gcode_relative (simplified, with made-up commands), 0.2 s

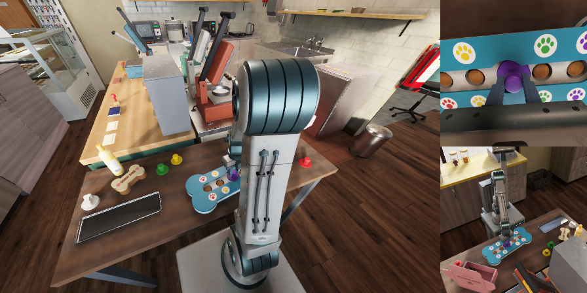R 367 -108 56, 0 0 -100, 11 -99 0, 29. Base. Camera -1 118 639, 66 -28 -69, -39 -92 0

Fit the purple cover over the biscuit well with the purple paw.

G91 G1 X2.4 Y-23.5 Z0.0 A0.0 B0.0 C0.0 S1.2
